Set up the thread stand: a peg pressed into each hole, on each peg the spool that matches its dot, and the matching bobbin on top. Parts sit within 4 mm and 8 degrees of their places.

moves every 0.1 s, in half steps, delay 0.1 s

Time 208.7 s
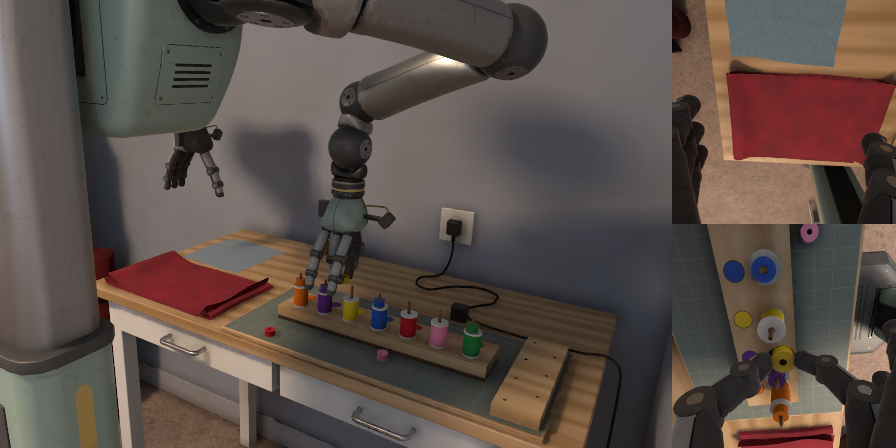C516 R503593485498600497447496415015t500482645i523583643m500515646r477583643e555491445 L415573568500600499584500446126t500576645i523426647m500426647r477426647e351468552

hold
hold
R508500501
R517500502
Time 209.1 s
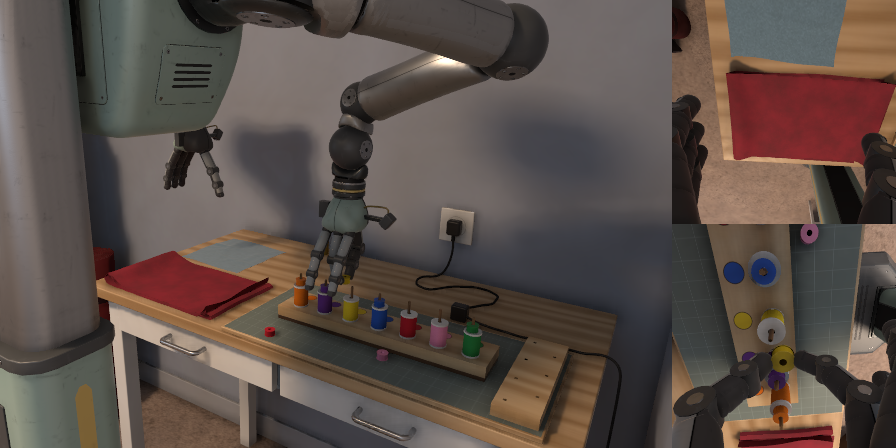C516 R503594485498600496448496415015t500482645i523583643m500515646r477583643e555491444 L415573567500600499584500446126t500576645i523426647m500426647r477426647e351468552

R518502501
R513504500
R506506498
R502506499
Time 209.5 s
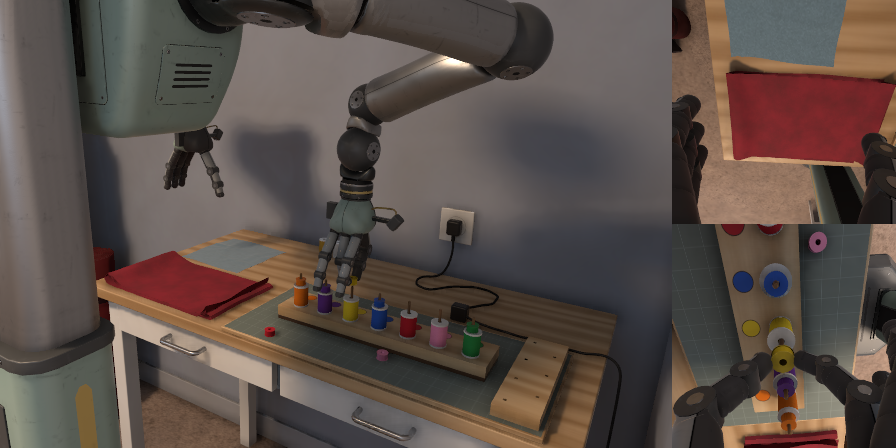C516 R507594486498600496447496415015t500482645i523583643m500515646r477583643e556490443 L415573567500600499584500446126t500576645i523426647m500426647r477426647e351468552

R499510498
R499514498
R499522498e493506511
R498528497e493508511
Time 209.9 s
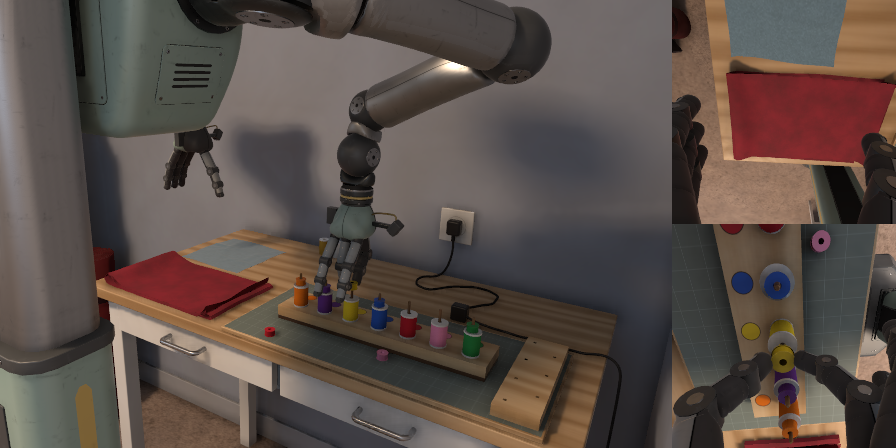C516 R507597486498600497447496415015t500482645i523583643m500515646r477583643e556492443 L415573567500600499584500446126t500576645i523426647m500426647r477426647e351468552

R499518498500500500500e495512504
R500506497e498506501
Re498502501
hold
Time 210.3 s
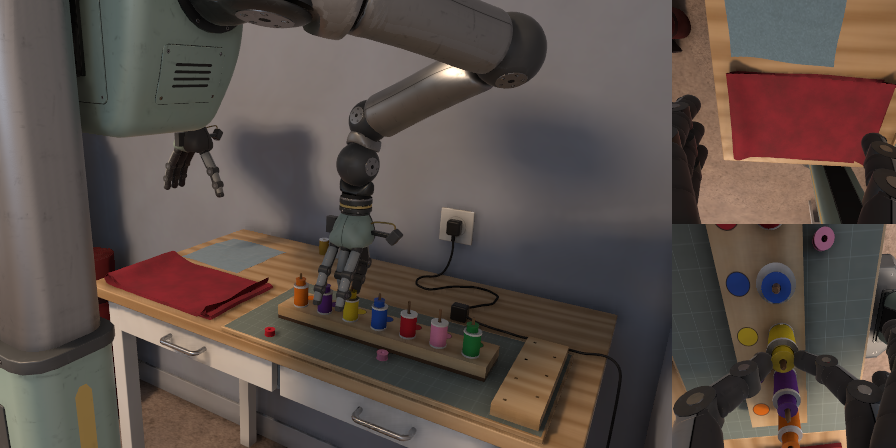C516 R507601486498600496447496415015t500482645i523583643m500515646r477583643e555493444 L415573567500600499584500446126t500576645i523426647m500426647r477426647e351468552

hold
R500502497t500504499i500499500m500495498
Rt500501500m500498500
R500502497t500499500i500501500m500501500
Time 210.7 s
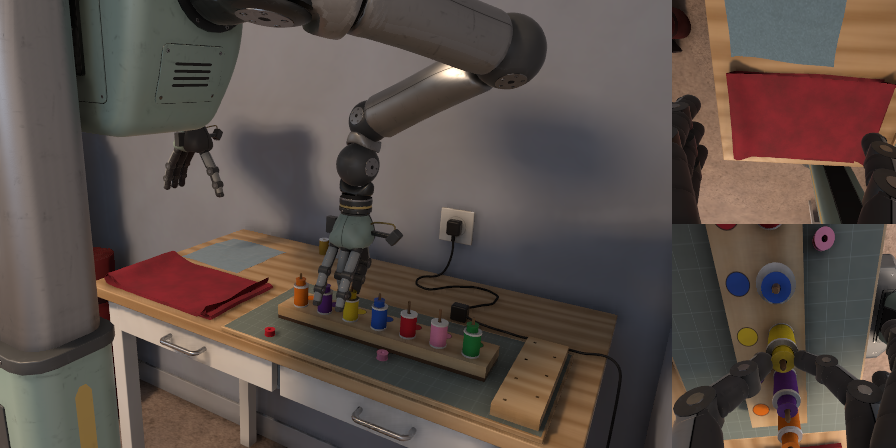C516 R507601486498600496448496415016t500482645i523583643m500515646r477583643e555494444 L415573567500600499584500446126t500576645i523426647m500426647r477426647e351468552

R500498497i500501500
R499488498t500499500m500501500
R497474500t500499500
R488458497t500497500m500503500
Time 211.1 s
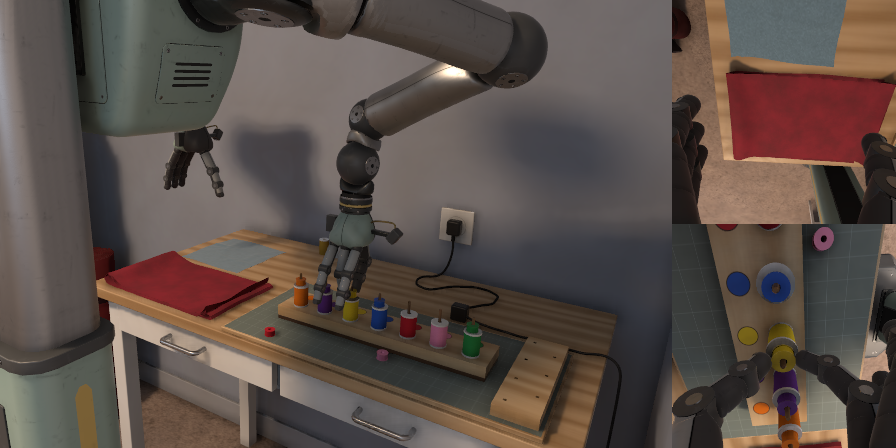C516 R507600486498600496447496415019t500480645i523584643m500517647r477583643e555493444 L415573567500600499584500446126t500576645i523426647m500426647r477426647e351468552

R471448492t500493500i500506496m500507500r500507496
R440462488t500494500i500512492r500512493e484484538
R415486488t500496500i500513491r500513492e466486567
R403506487i500512491r500511492e455500576
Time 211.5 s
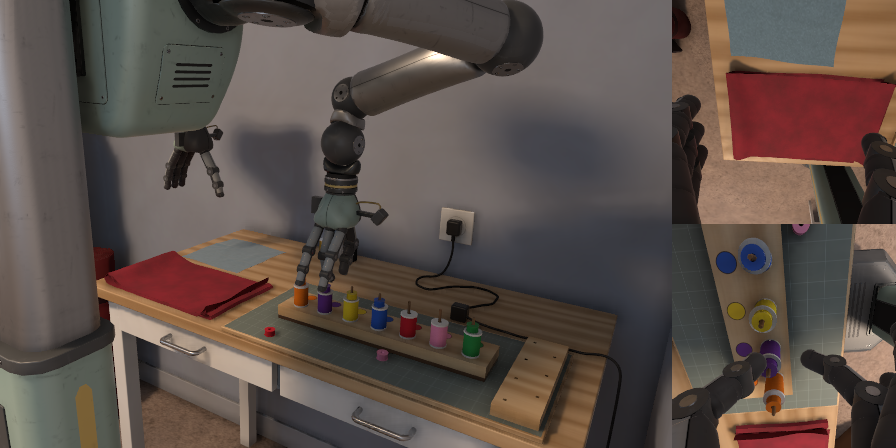C516 R497591484498600496447496415029t500475645i523590638m500522647r477590638e554489447 L415573567500600500584500446126t500576645i523426647m500426647r477426647e351468552

R406520487502500499500i500509493r500509493
R411538486r500507494
R422552488i500504497
R441568490
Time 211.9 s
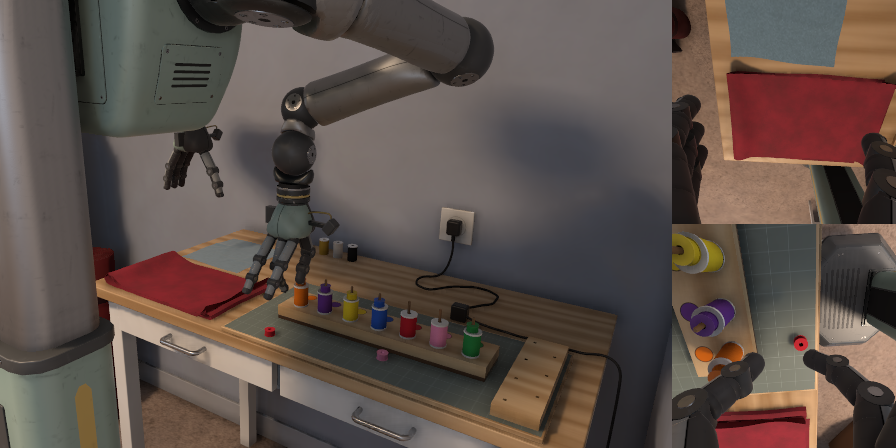C516 R477598482499600497447497415031t500475645i523601630m500524647r477601631e543494463 L415573568500600499584500446126t500576645i523426647m500426647r477426647e351468552

R461578492
R481564495e481554492
R492542496r500501500
R500520497
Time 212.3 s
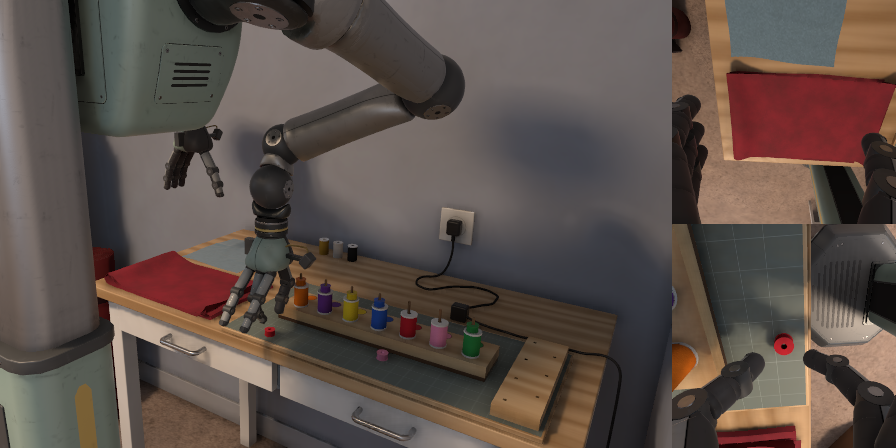C516 R469612481499600497447496415031t500475645i523602629m500524647r477602629e534507466 L415573568500600499584500446126t500576645i523426647m500426647r477426647e351468552

hold
hold
hold
R497510500501500502500t500504500m500496500
R497520500t500505500m500495500
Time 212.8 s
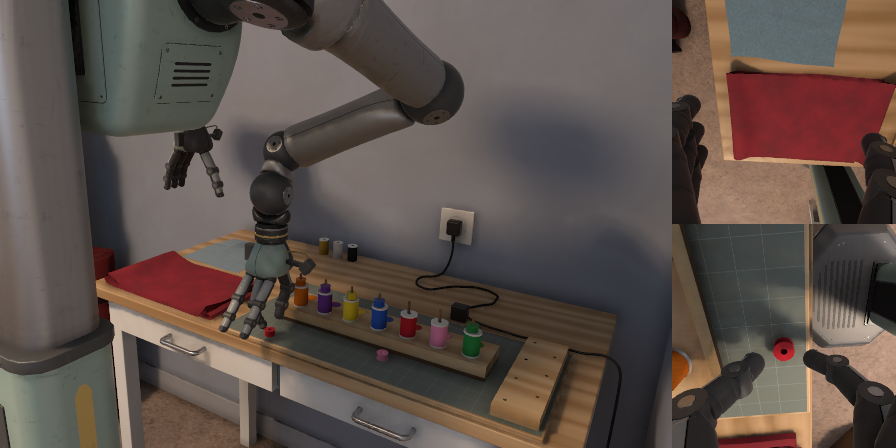C516 R469614481499600497447497415031t500475645i523602629m500524647r477603629e534509465 L415573568500600499584500446126t500576645i523426647m500426647r477426647e351468552

R499526498t500505500m500495500
R499524498t500505500m500495500
R500514497t500505500m500495500
Rt500503500m500498500
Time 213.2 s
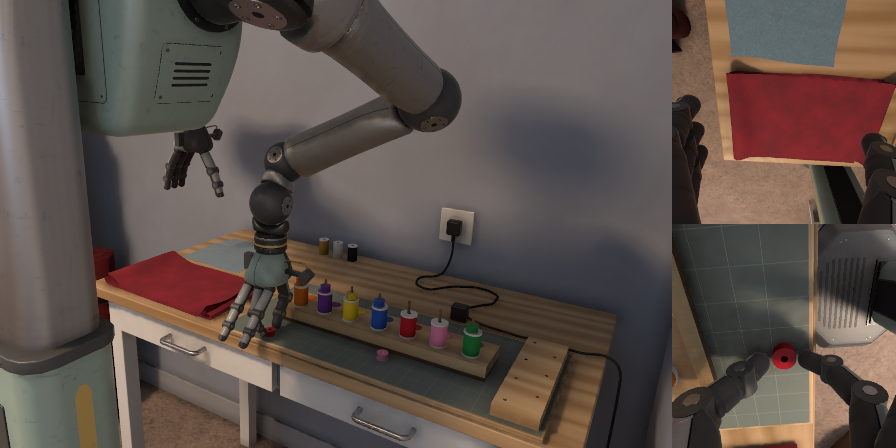C516 R469619481498600497447497415022t500479645i523602629m500519647r477603629e532512464 L415573568500600499584500446126t500576645i523426647m500426647r477426647e351468552

R502502496501500502500t500504499i500499501m500494498r500499501
Rt500505498i500495504m500491496r500495504
Ri500494505r500494505
R499500496t500505498i500494505m500492497r500494505
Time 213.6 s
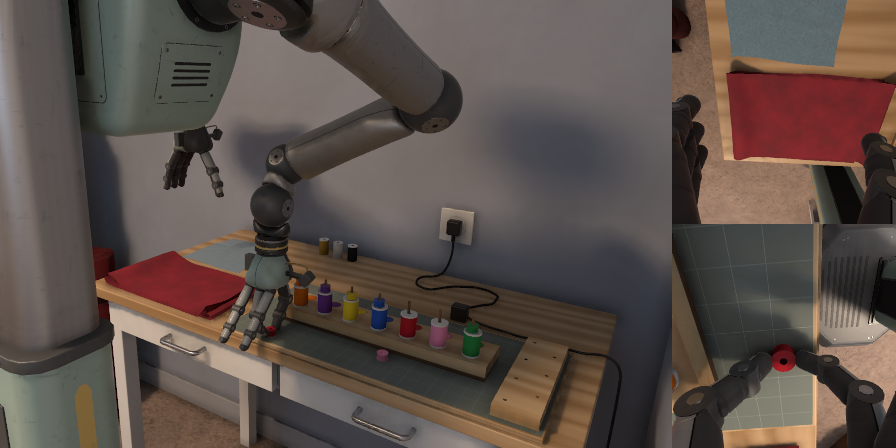C516 R469620482498600498447497415016t500482645i523601630m500516646r477602630e533512464 L415573568500600499584500446126t500576645i523426647m500426647r477426647e351468552

R499492496t500505499i500494505m500493498r500494505
R499480496i500494505r500494505
R505458496i500494504r500493505
R512436496i500497502r500497502
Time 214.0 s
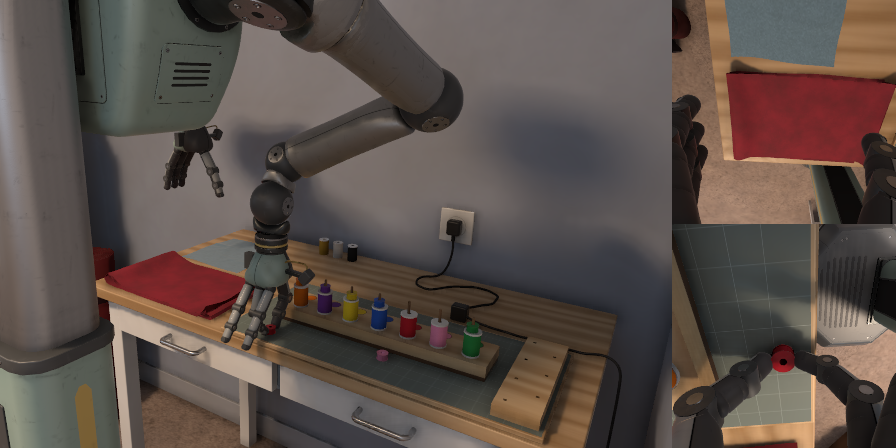C516 R469618481498600498447497415016t500482645i523594636m500516646r477595636e533511464 L415573568500600499584500446126t500576645i523426647m500426647r477426647e351468553

R529420492
R551414488i500497502r500498501
R576426484
R592448479497500500500r500497502
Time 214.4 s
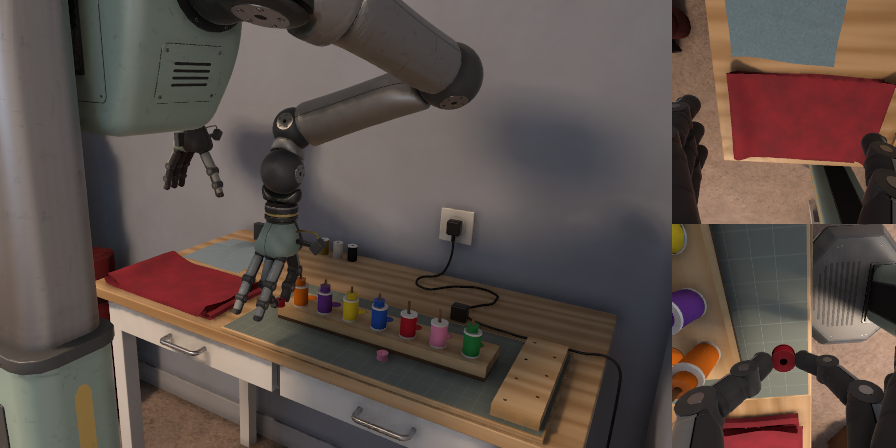C516 R475602480498600498447497415016t500482645i523591639m500516646r477591639e541501461 L415573568500600499584500446126t500576645i523426647m500426647r477426647e351468552

R602468478r500496502e567450420
R607484477
R607494477
R608498476r500497501
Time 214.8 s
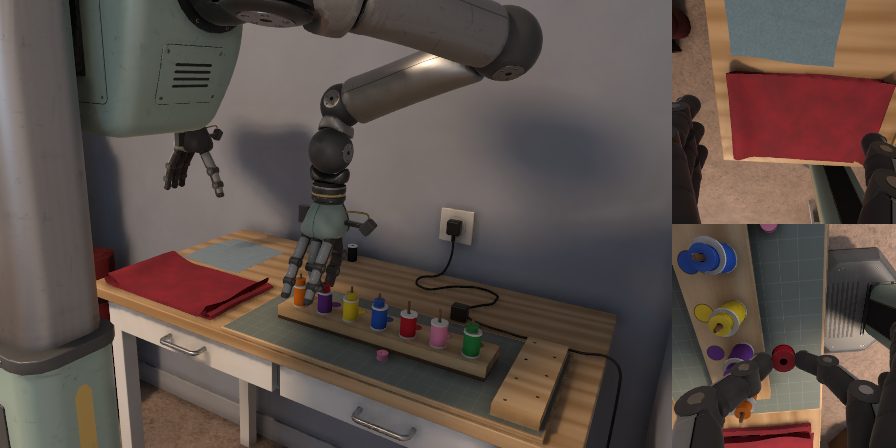C516 R497594476498600497447496415016t500482645i523588641m500516646r477586641e556490444 L415573567500600499584500446126t500576645i523426647m500426647r477426647e351468552

R608498476498500501500r500497502
R604498477
R578500482e514482443
R551500488e507486469
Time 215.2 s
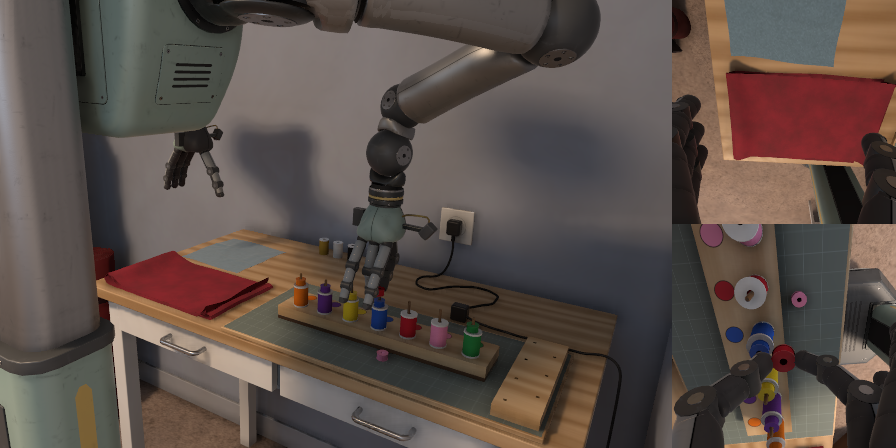C516 R521593471497600497448495415016t500482645i523588641m500516646r477583643e563486423 L415572567500600499584500446126t500576645i523426647m500426647r477426647e351468552

R525498496
R506498498
hold
hold
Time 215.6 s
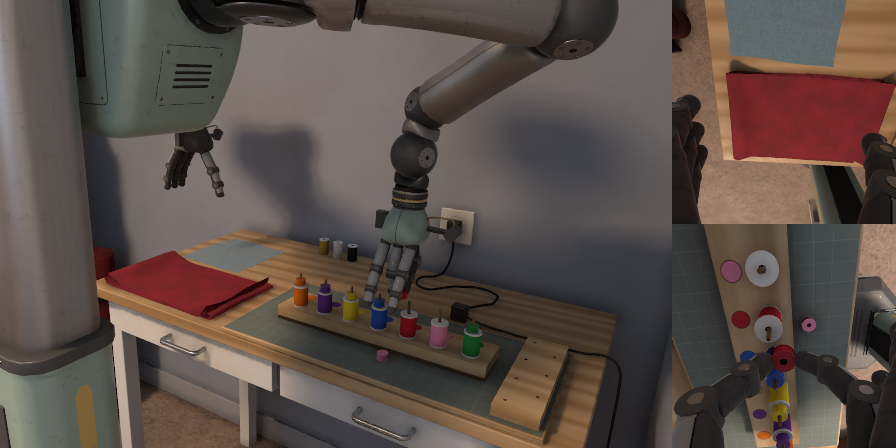C516 R528593470497600497448495415016t500482645i523588641m500516646r477583643e564484418 L415573567500600499584500446126t500576645i523426647m500426647r477426647e351468552

hold
R499500498
hold
R497500500
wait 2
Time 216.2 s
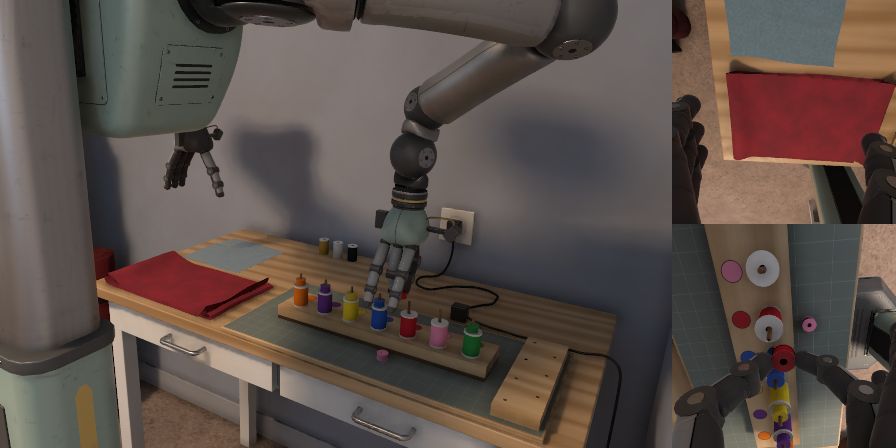C516 R528594470497600497448496415016t500482645i523588641m500516646r477583643e564484418 L415573567500600500584500446126t500576645i523426647m500426647r477426647e351468552

hold
R510500500502500499500
R520500502502500496500
R517502502
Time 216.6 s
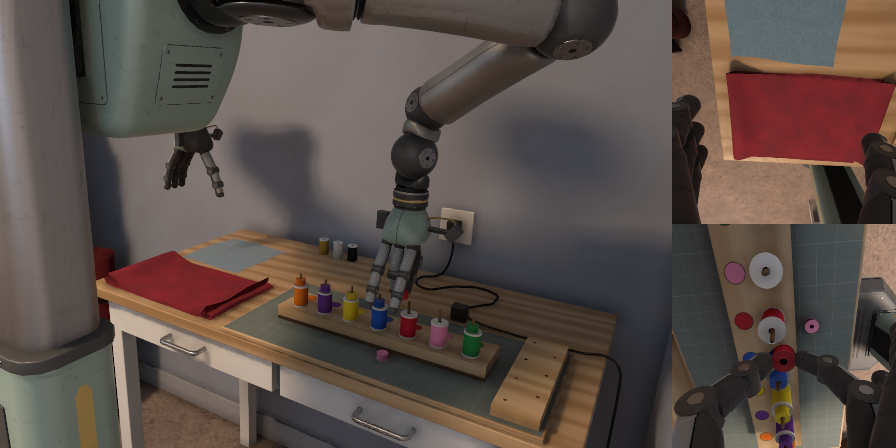C516 R530594470498600497447497415016t500482645i523588641m500516646r477583643e564484418 L415573567500600500584500446126t500576645i523426647m500426647r477426647e351468552

R511502501502500496500
R506504501
R502508499
R499512498
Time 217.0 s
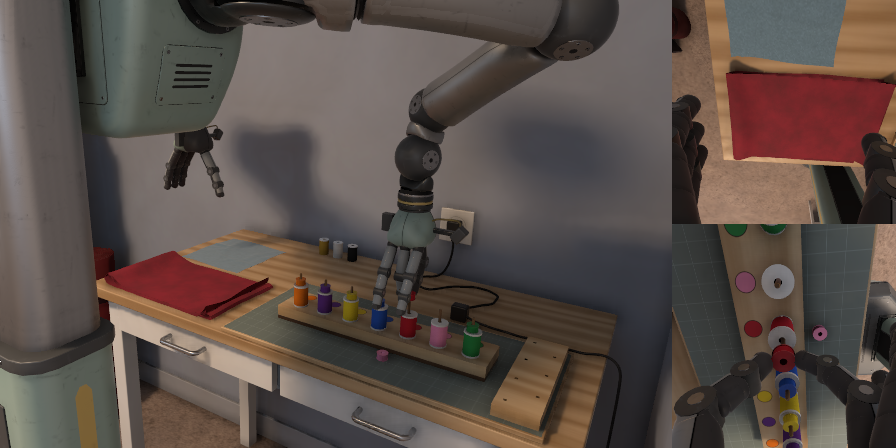C516 R532595471500600498447498415016t500482645i523588641m500516646r477583643e564484418 L415573567500600500584500446126t500576645i523426647m500426647r477426647e351468552

R499514498
R499522498
R499528498
R499518498
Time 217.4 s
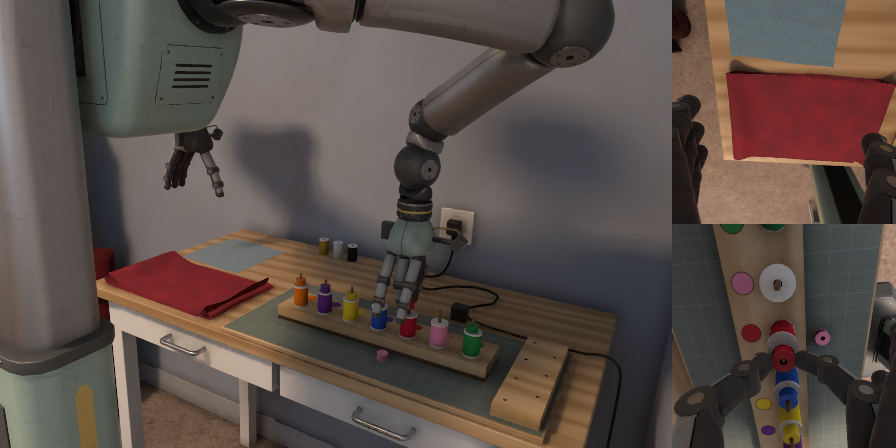C516 R532599471500600498447498415016t500482645i523588641m500516646r477583643e564486419 L415573567500600500584500446126t500576645i523426647m500426647r477426647e351468552

R499504498
R499498498500500500500
hold
Rt500504499m500495499r500501499
R499502498t500501500m500498500r500500499
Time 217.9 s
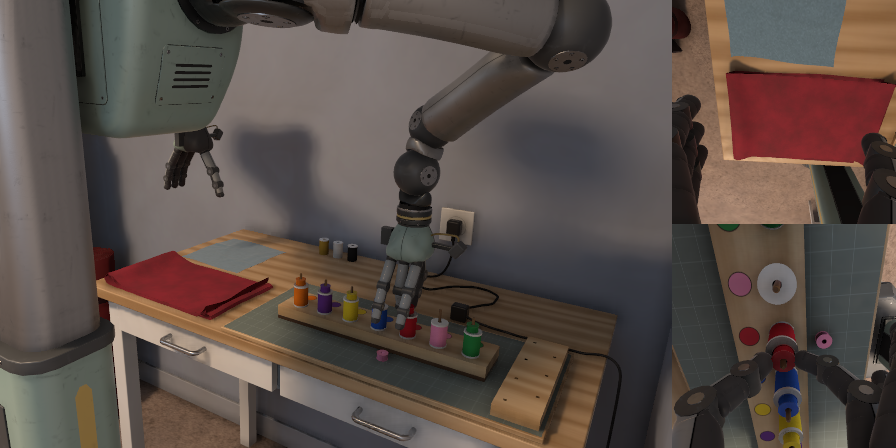C516 R532601471500600498447498415016t500482645i523588641m500516646r477583643e563487419 L415573567500600500584500446126t500576645i523426647m500426647r477426647e351468552

Rt500499500m500501500r500500501
R499502498r500500501
R499498498t500499500r500500501
R499488498t500499500m500501500
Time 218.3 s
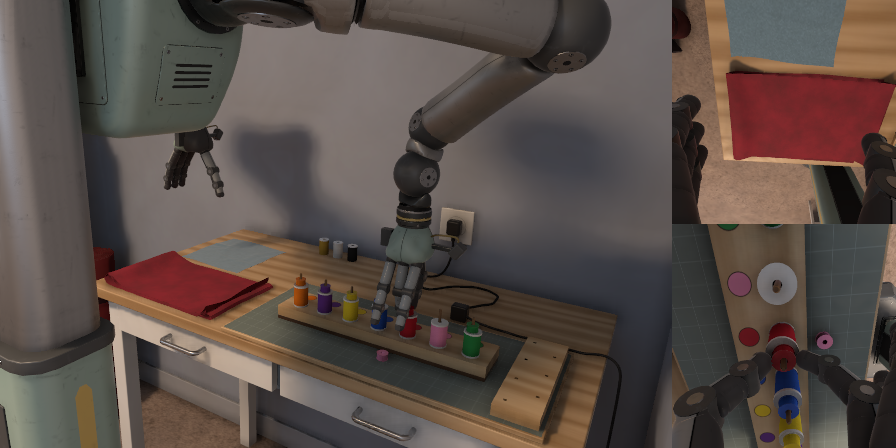C516 R532602471500600498447498415018t500481645i523588641m500517647r477584643e563488420 L415573567500600500584500446126t500576645i523426647m500426647r477426647e351468552

R499476498500502500500t500496500m500503500r500499500
R498470497500514500500t500494500i500505497m500506500r500501499
R496470495500528500500i500509493r500510494
R491476489500536500500i500511491r500517488
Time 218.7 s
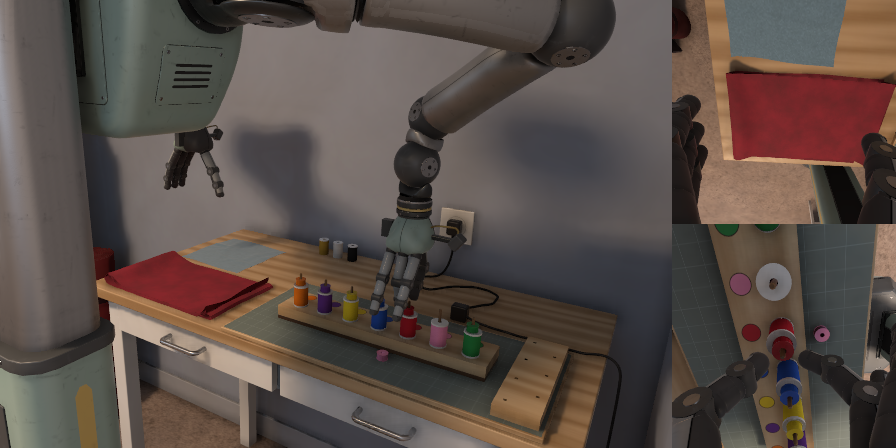C516 R532597471500600498441498419026t500477645i523590639m500521647r477582644e564486418 L415573567500600500584500446126t500576645i523426647m500426647r477426647e351468552

R486482485501536502500i500510492
R479492483501536502500r500512491
R477502480500536500500i500504496r500507494e500502497
R477510480500536500500i500502498
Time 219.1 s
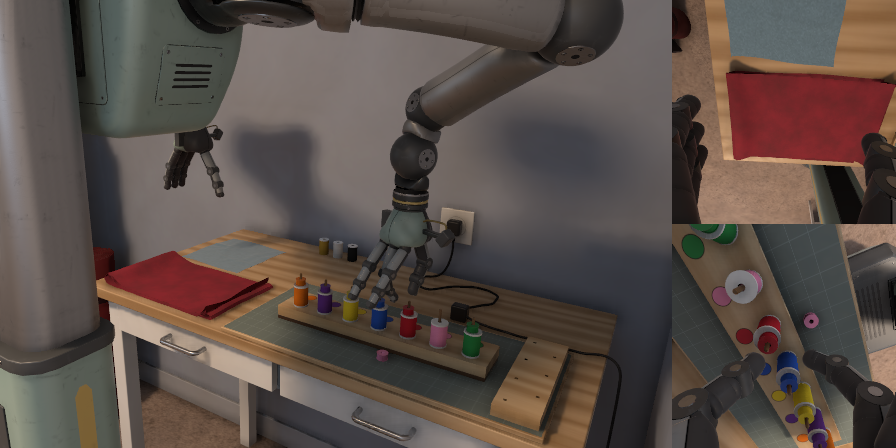C516 R528594468499600498421498439031t500475645i523601630m500523647r477599632e564486415 L415572567500600500584500446126t500576645i523426647m500426647r477426647e351468552

R481514482500536500500r500502498
R483518485501536502500
R485520487501536502500r500501499
R486524488500536500500
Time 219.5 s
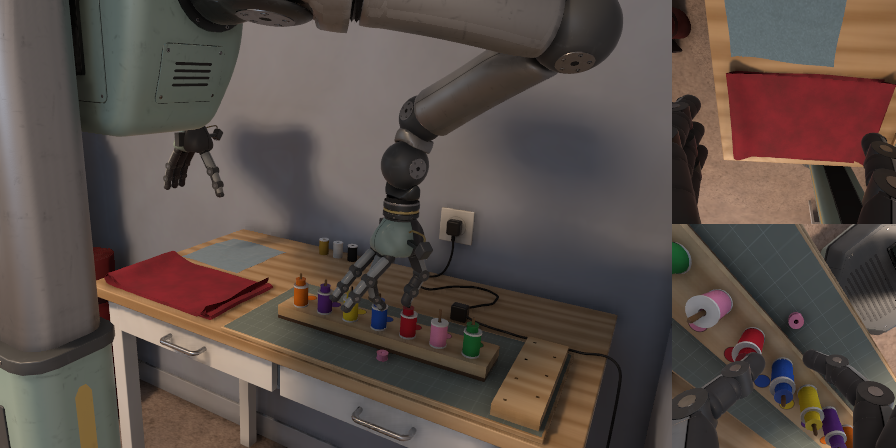C516 R524597465498600499407498463031t500475645i523603629m500523647r477602630e564488414 L415573567500600499584500446126t500576645i523426647m500426647r477426647e351468552

R490526490500534500500
R492526493501534502500
R493526495501536502500
R495528494500536500500
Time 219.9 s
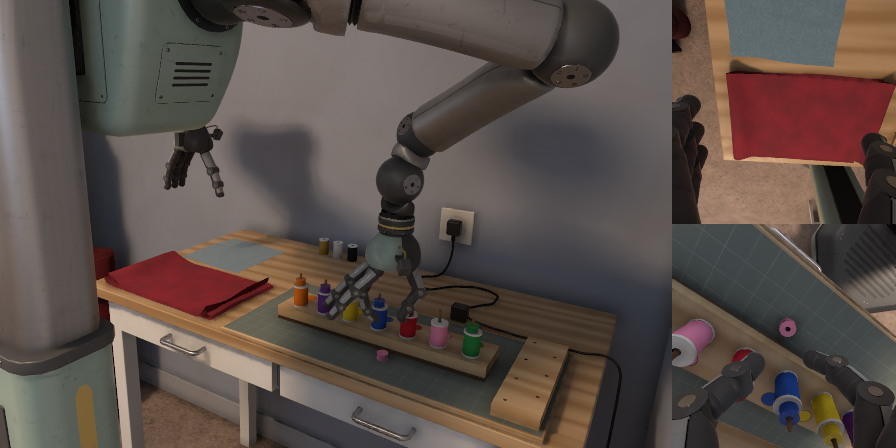C516 R522604463497600499401497489031t500475645i523603629m500523647r477602629e563492413 L415573567500600499584500446126t500576645i523426647m500426647r477426647e351468552

R496526495500534500500
R496526498503536500500e497512502
R498528497503536500500
R499526498501532502500
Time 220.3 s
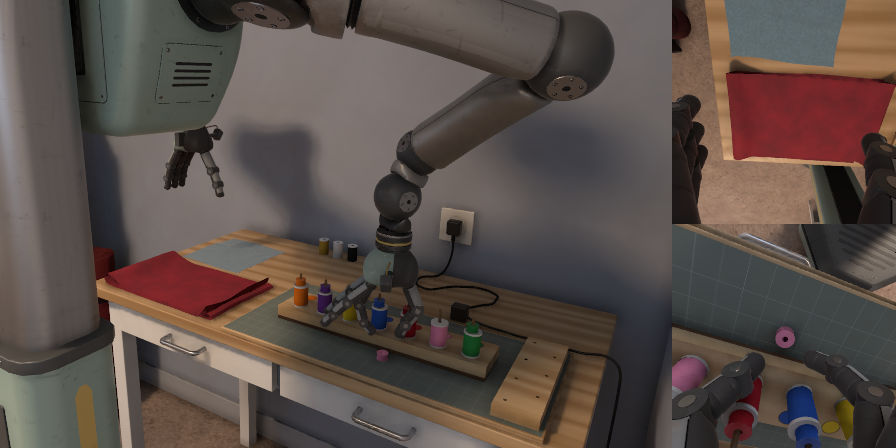C516 R522610462497600501402497517031t500475645i523603629m500523647r477602629e562496413 L415573567500600500584500446126t500576645i523426647m500426647r477426647e351468553

R498522497500528500500
R499512498500516500500
hold
hold
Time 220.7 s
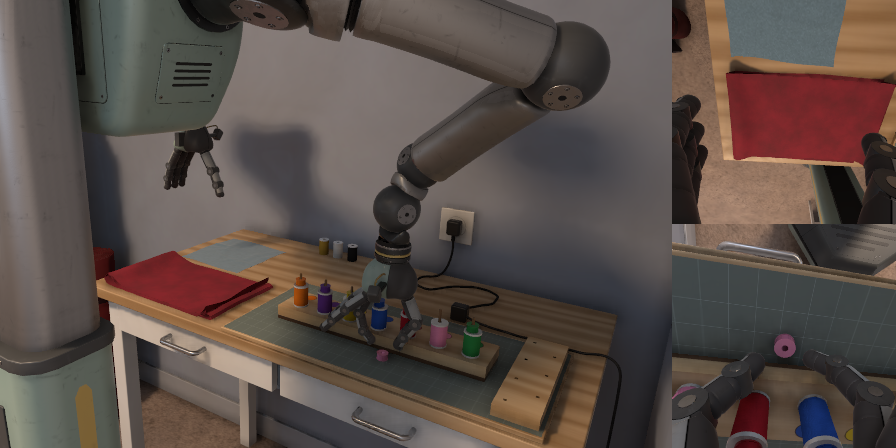C516 R522614462497600501406497533031t500475645i523603629m500523647r477602629e562498413 L415573567500600500584500446126t500576645i523426647m500426647r477426647e351468553

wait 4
R499498498
hold
hold
R499510496t500504500m500496500
R499520496t500505500m500495500
R498526497t500505500m500495500
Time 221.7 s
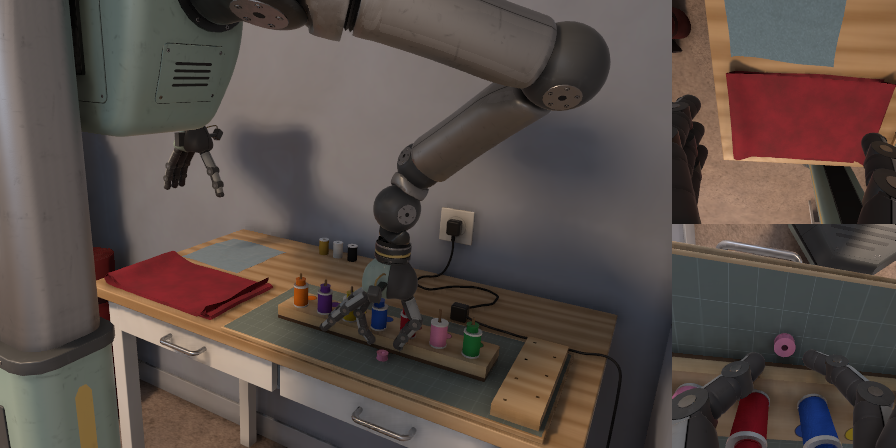C516 R521615462497600501406497533030t500475645i523603629m500523647r477602629e562499413 L415573567500600500584500446126t500576645i523426647m500426647r477426647e351468552

R498524497t500505500m500495500
R499514498t500505500m500495500
Rt500502499i500499501m500496499r500500501
R499500498t500506498i500495504m500491497r500496504
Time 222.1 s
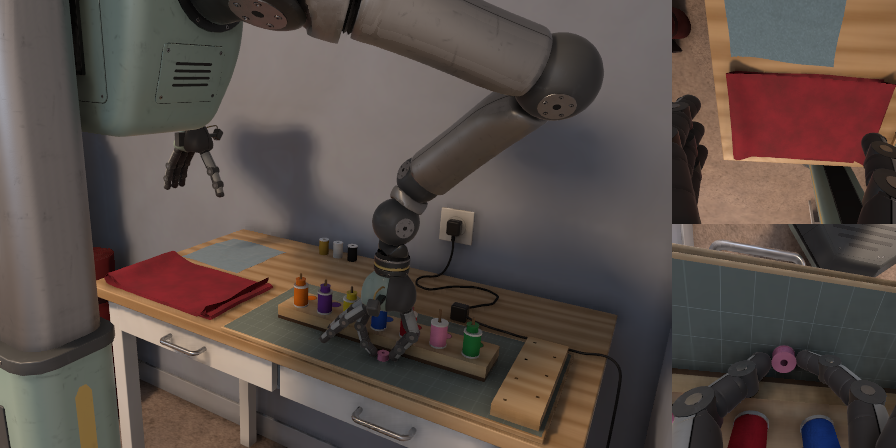C516 R521620462497600501406497533019t500481645i523603629m500517647r477602629e561501414 L415573567500600500584500446126t500576645i523426647m500426647r477426647e351468552

Ri500494505r500494505
Rt500506498i500494505r500492506
R499498498i500494505r500493506
R499492498i500494505r500494505
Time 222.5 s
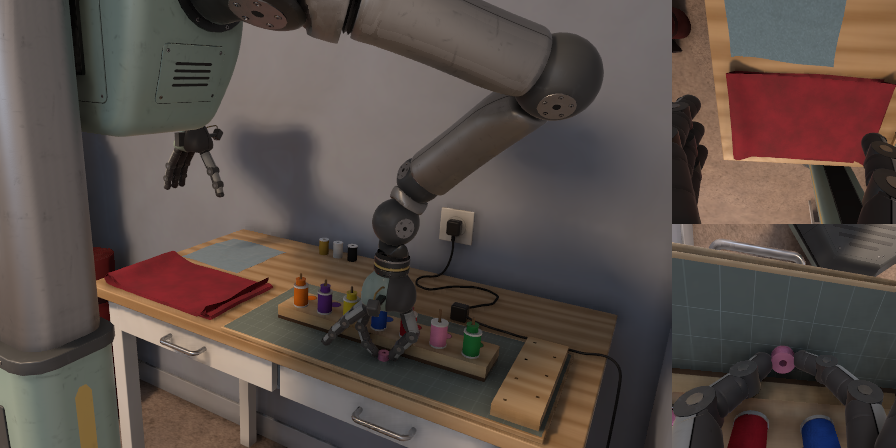C516 R521620462497600501406497533016t500482645i523598633m500515646r477597634e561501414 L415573567500600500584500446126t500576645i523426647m500426647r477426647e351468552

R499484498500498500500i500493505r500493504
R499474498500486500500i500493504r500495503
R500468500500472500500
R502466499500466500500i500495503r500495503
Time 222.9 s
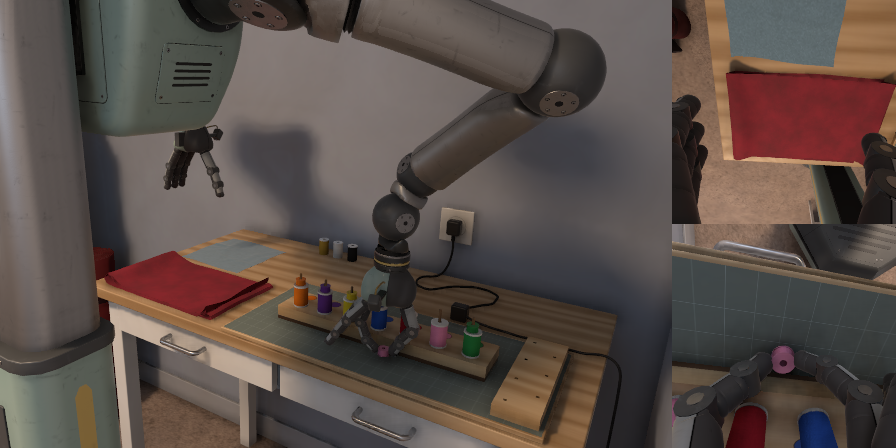C516 R521616462497600501404497528015t500482644i523590639m500515646r477589639e561500413 L415573567500600500584500446126t500576645i523426647m500426647r477426647e351468552

R503466498500464500500i500494503r500494503
R504466499500464500500e507474505
R506466501500464500500
R507466499499464498500
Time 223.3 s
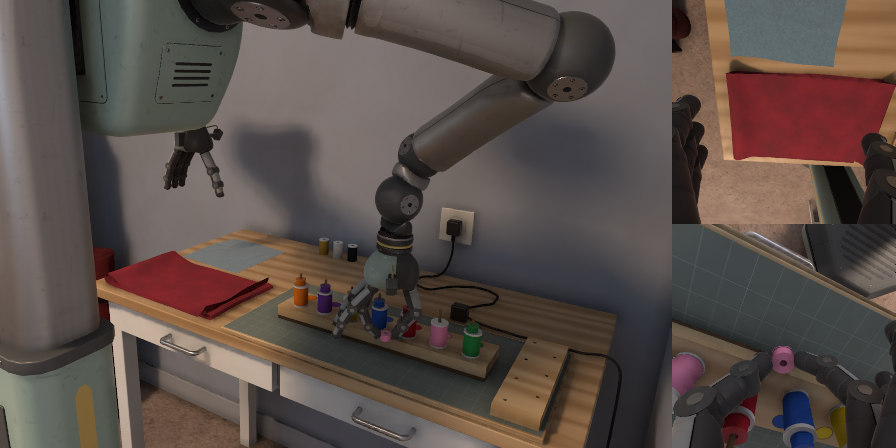C516 R522609462496600500400496502015t500482644i523584642m500515646r477584642e563495413 L415573567500600500584500446126t500576645i523426647m500426647r477426647e351468553

R509466498499464498500
R512468499498464501500
R513470497498464501500
R517472499500466500500
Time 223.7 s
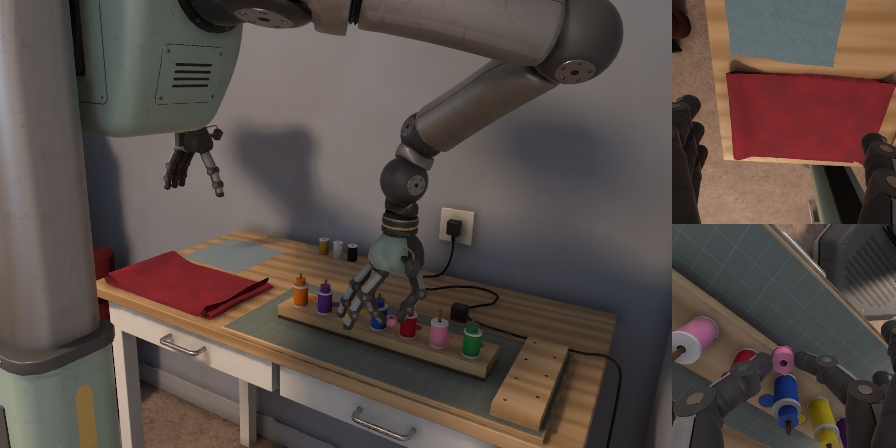C516 R524602462497600499404496474015t500482644i523582643m500515646r477583642e564490412 L415573567500600499584500446126t500576645i523426647m500426647r477426647e351468552

R520472500500464500500
R523476500500464500500
R526480500500464500500
R527484499498464501500
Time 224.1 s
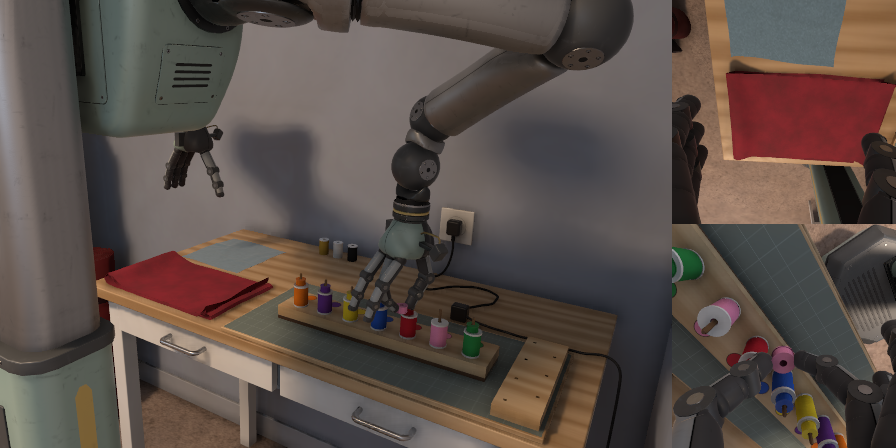C516 R529596462497600498414496449015t500482644i523582643m500515646r477583642e564486409 L415573567500600500584500446126t500576645i523426647m500426647r477426647e351468552

R530488499500466500500e502484496
R531492501500466500500
R533494500499464498500
R530496499499468498500
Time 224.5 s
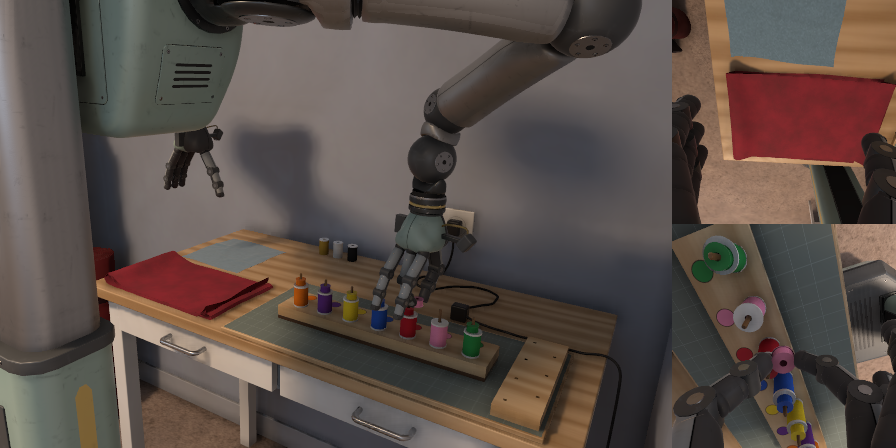C516 R535594462497600497431496428015t500482644i523582643m500515646r477583642e565483407 L415573567500600500584500446126t500576645i523426647m500426647r477426647e351468552

R526498500500474500500
R514498499500484500500
R503498498500494500500
hold
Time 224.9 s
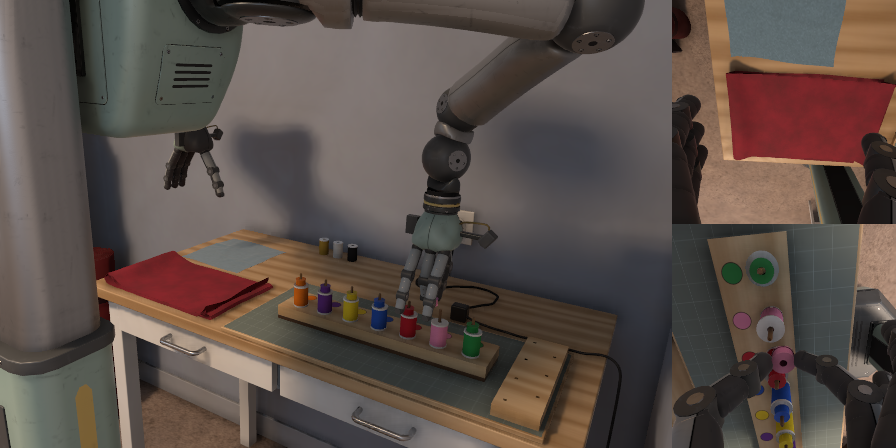C516 R541593463498600496447495415015t500482644i523582643m500515646r477583642e565482406 L415572567500600500584500446126t500576645i523426647m500426647r477426647e351468552

R497500500
R500500500
R508500501
R518500501
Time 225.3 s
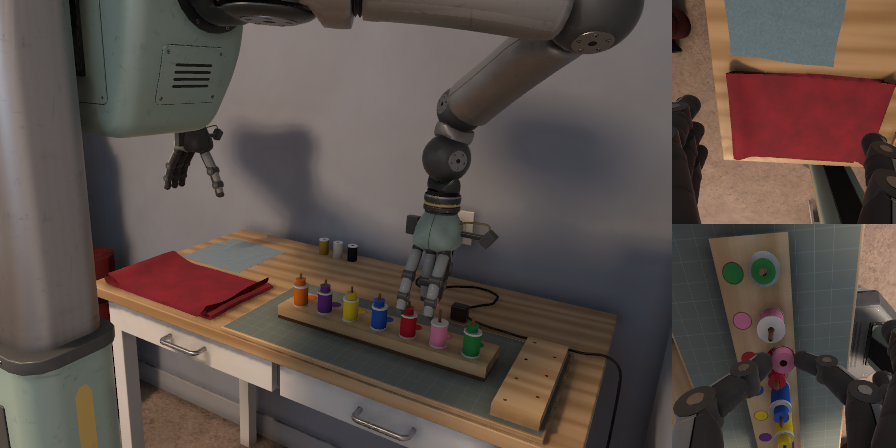C516 R541593463498600496447495415015t500482644i523582643m500515646r477583642e565482407 L415573567500600500584500446126t500576645i523426647m500426647r477426647e351468552

R518502501
R513504500
R506504501
R500506500
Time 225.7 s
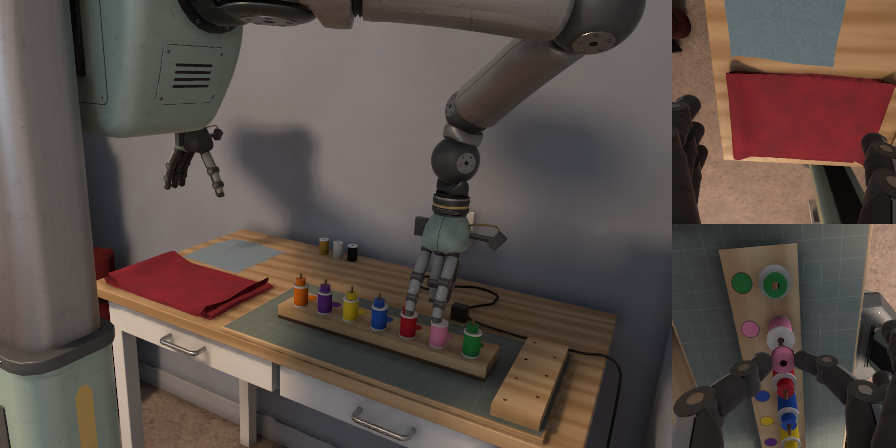C516 R545594463498600496447495415015t500482644i523582643m500515646r477583642e565482406 L415572567500600500584500446126t500576645i523426647m500426647r477426647e351468552

R499510498
R499514498
R499524498
R499528498
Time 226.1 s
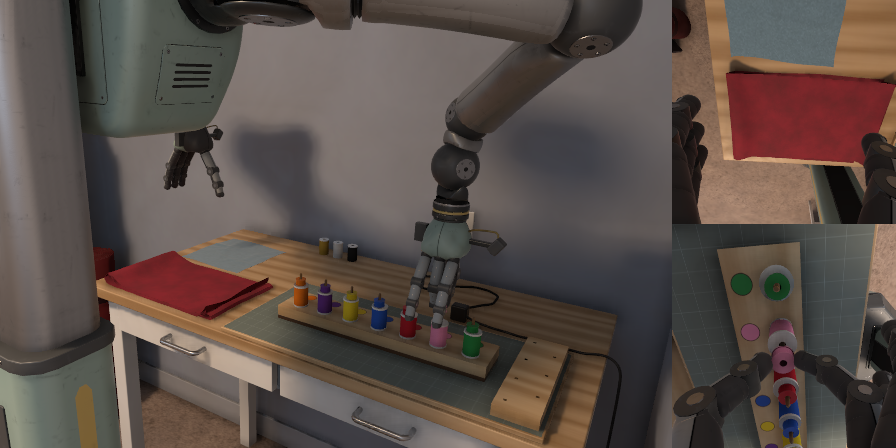C516 R545597463498600496447495415015t500482644i523582643m500515646r477583642e565484407 L415572567500600500584500446126t500576645i523426647m500426647r477426647e351468552

R499518498
hold
hold
hold
R499500498t500503499m500497499
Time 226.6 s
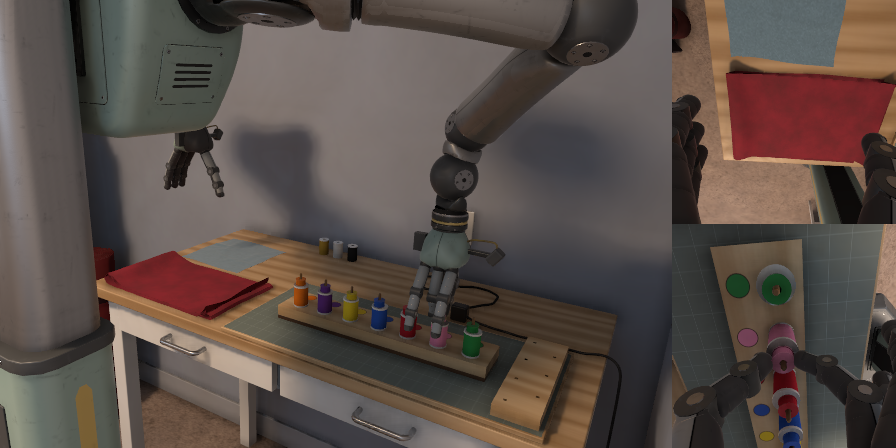C516 R545601463498600496447495415015t500482644i523582643m500515646r477583642e564486408 L415572567500600500584500446126t500576645i523426647m500426647r477426647e351468552

R499502498t500499500m500499500
R499502498m500501500
R499498498t500499500
R499488498t500499500m500501500
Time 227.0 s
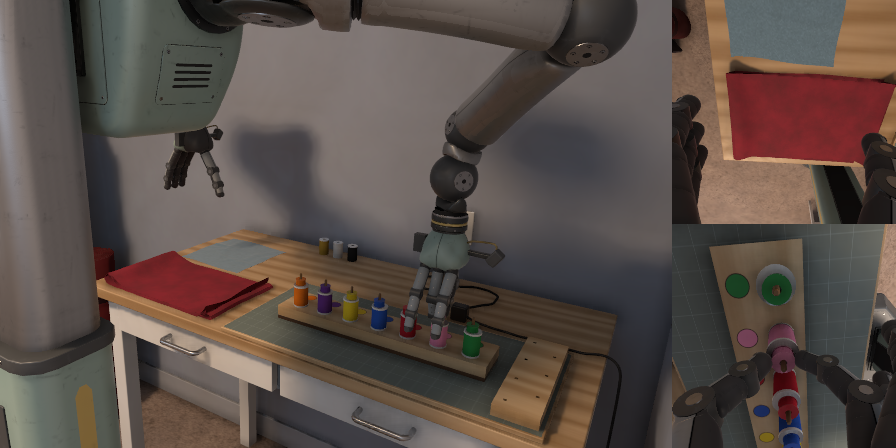C516 R545601463498600496447496415018t500481645i523582643m500516647r477583642e564486408 L415573567500600500584500446126t500576645i523426647m500426647r477426647e351468552

R499474498t500498500m500501500
R502452496t500495500i500501499m500505500r500501499e503474488
R504436489502500499500t500494500i500510494m500506500r500510494
R512426476t500496500i500515491m500506500r500512493
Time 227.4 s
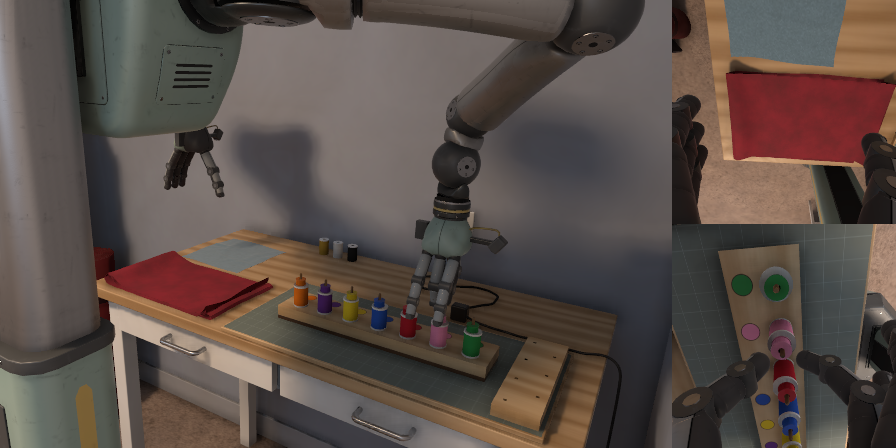C516 R545594463498600496447496415023t500478645i523583642m500519647r477583642e565483406 L415573567500600499584500446126t500576645i523426647m500426647r477426647e351468552

R521424458502500499500t500497500i500515491r500512493
R531436443504500499500r500510493
R539454429i500507495r500508493
R542472424502500499500r500506495
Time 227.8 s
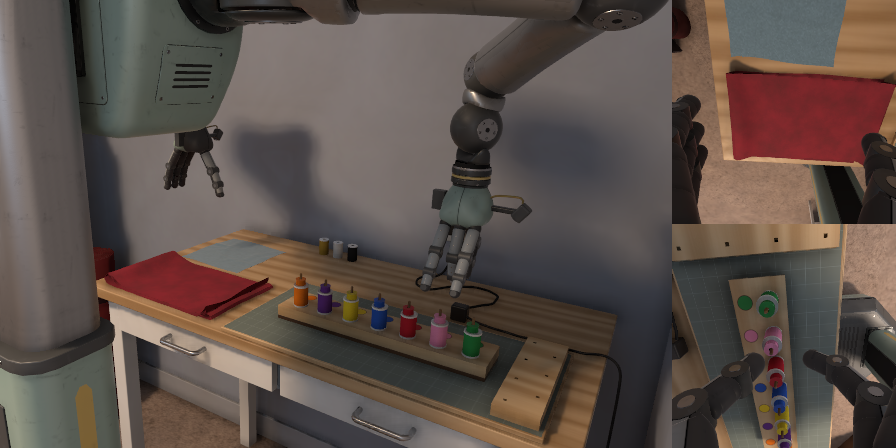C516 R551579453499600499447499415031t500475645i523599633m500524647r477597634e563477390 L415573567500600499584500446126t500576645i523426647m500426647r477426647e351468552

R540486425i500503497
R533494441502500499500
R520498464i500503497r500501499
R509498483
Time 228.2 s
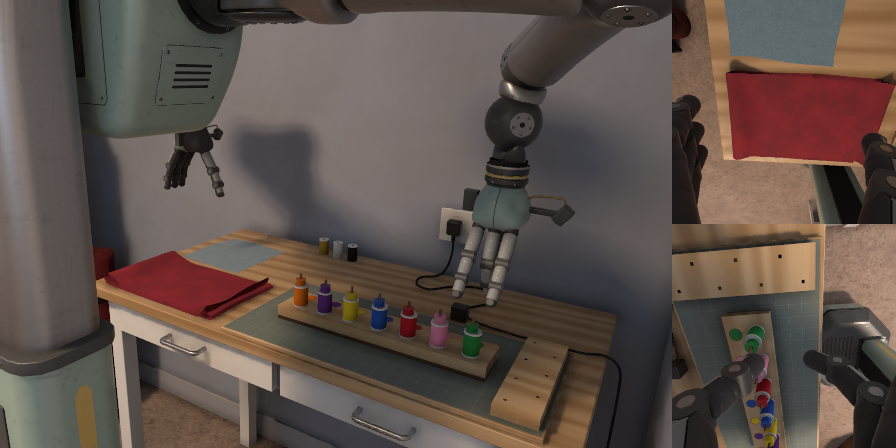C516 R559576439500600501447500415031t500474645i523600632m500524647r477602630e557478371 L415572567500600500584500446126t500576645i523426647m500426647r477426647e351468552

Ri500503497
hold
hold
hold
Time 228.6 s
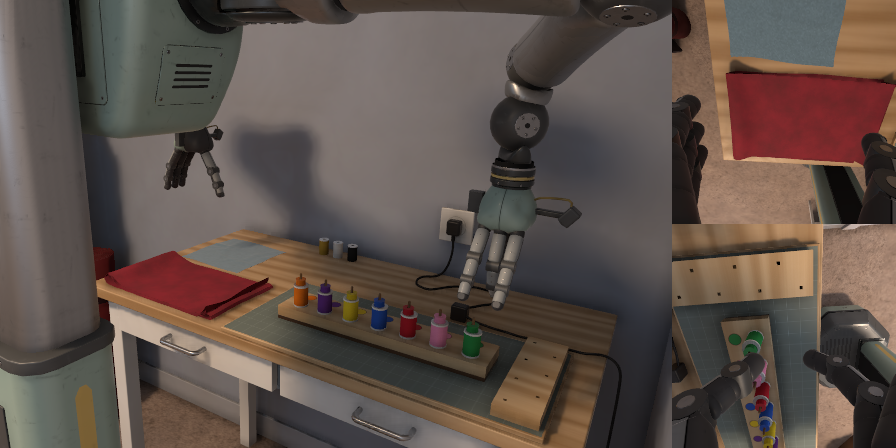C516 R560576437500600500447500415031t500474645i523599632m500524647r477603629e556478369 L415573567500600499584500446126t500576645i523426647m500426647r477426647e351468553

Ri500503498
hold
Ri500504496
Ri500502498
hold
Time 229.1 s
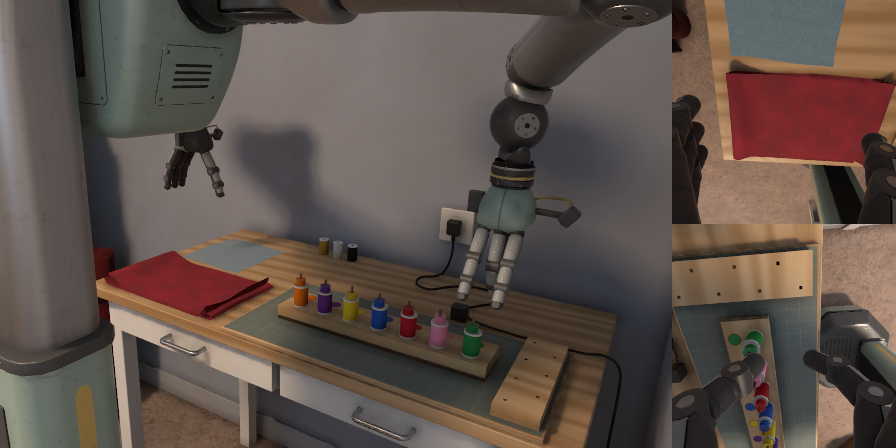C516 R560576437500600500447500415031t500474645i523602630m500524647r477603629e556478369 L415572567500600500584500446126t500576645i523426647m500426647r477426647e351468552

hold
hold
hold
hold
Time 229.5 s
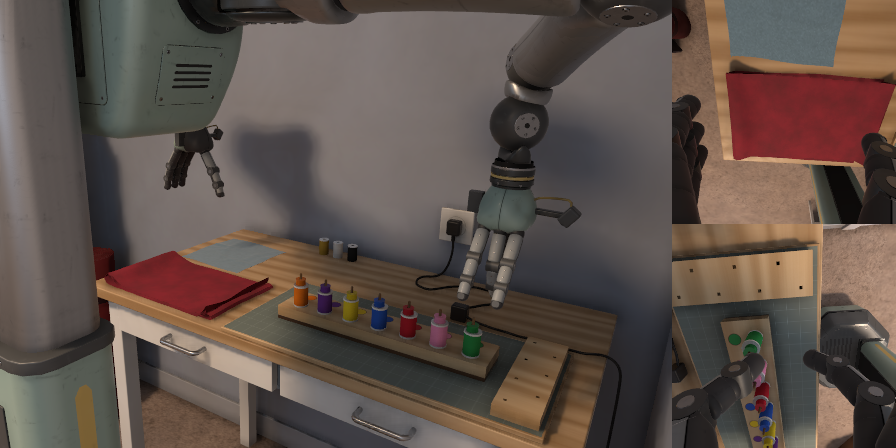C516 R560576437500600500447500415031t500474645i523603629m500524647r477603629e556478369 L415572567500600500584500446126t500576645i523426647m500426647r477426647e351468552

hold
hold
hold
hold
